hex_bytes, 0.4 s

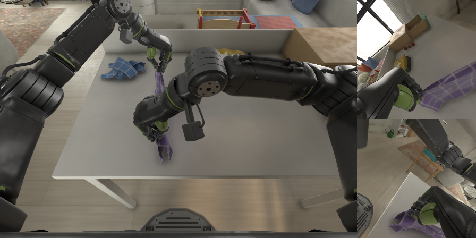R -62 378 220, -1 100 1, -100 -1 4, 0, tips 16 39 125, 22 52 126, 4 47 125, -13 47 122, -27 49 109. L -59 378 498, 0 100 1, -98 0 -19, 0, tips 17 -34 123, 22 -48 125, 4 -44 124, -12 -47 122, -27 -49 110. Base. Head 0 54. Camera 1374, 0 81 59, 100 0 0

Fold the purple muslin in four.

7EF64392E800800800FFF800800800800800800800800800800800800800800800851660921800800800FFF800800800800800800800800800800800800800800800800800800800800
